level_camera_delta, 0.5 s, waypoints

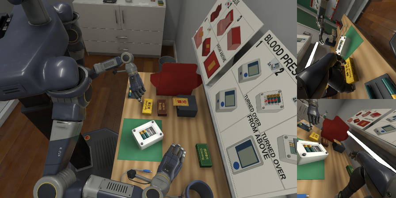R 111 708 253, 22 90 38, 45 -44 78, 96, tips 15 -24 116, 21 118 117, 4 118 118, -12 119 114, -28 113 96. L -28 753 667, 39 92 -3, -8 7 99, 49, tips 15 -3 124, 15 -91 125, 6 -43 74, -10 -40 66, -21 -39 59. Base. Camera 1606, 2 76 65, 100 -3 0

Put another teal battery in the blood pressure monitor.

R500501500500501500500t500500500i500500501m500500500r500499501l499503497 L490529569508512494501t500500500m500500500r500500499l501500500 B500500500
